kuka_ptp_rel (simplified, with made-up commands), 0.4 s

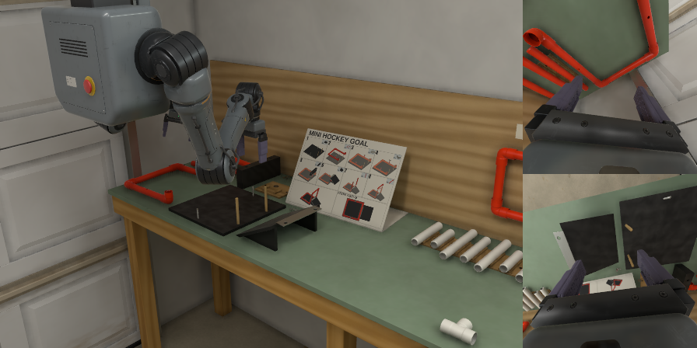R joints 18 -7 -30 96 8 -115 24, 463 -18 280, 0 0 -100, 0 100 0, 94. L joints 24 24 1 71 -6 -93 44, 556 519 228, 1 38 -92, -74 63 25, 94. Torso joints 713. Base. Camera -720 -1283 873, 65 67 -36, 71 -71 -4

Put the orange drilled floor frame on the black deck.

L: PTP_REL {A1 -4.58, A2 -5.00, A3 16.68, A4 1.16, A5 4.01, A6 0.58, A7 0.81}
